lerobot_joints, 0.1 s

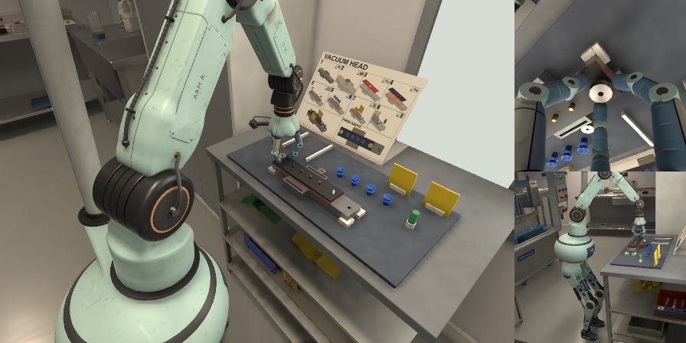R joints -19 26 109 -4 38 0, 432 152 72, 0 0 -100, 93 37 0, 34, tips 0 -25 146, 22 12 147, -21 13 146. Torso joints 282. Base. Camera -92 -391 597, 48 62 -62, 78 -62 -2
{"j1.pos": -18.8, "j2.pos": 26.0, "j3.pos": 108.6, "j4.pos": -3.8, "j5.pos": 38.4, "j6.pos": -0.2, "grip.pos": 24, "thumb_x.pos": 0.0, "thumb_y.pos": -24.8, "thumb_z.pos": 146.4, "index_x.pos": 21.7, "index_y.pos": 12.5, "index_z.pos": 146.7, "middle_x.pos": -21.3, "middle_y.pos": 12.5, "middle_z.pos": 146.2, "t1.pos": 281.8, "forward.pos": 0.0, "left.pos": 0.0, "turn_left.pos": 0.0}

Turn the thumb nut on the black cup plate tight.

{"j1.pos": -18.8, "j2.pos": 26.0, "j3.pos": 108.5, "j4.pos": -3.8, "j5.pos": 38.5, "j6.pos": -30.3, "grip.pos": 24, "thumb_x.pos": 0.0, "thumb_y.pos": -24.5, "thumb_z.pos": 146.4, "index_x.pos": 21.6, "index_y.pos": 12.4, "index_z.pos": 146.8, "middle_x.pos": -21.4, "middle_y.pos": 12.6, "middle_z.pos": 146.2, "t1.pos": 281.8, "forward.pos": 0.0, "left.pos": 0.0, "turn_left.pos": 0.0}
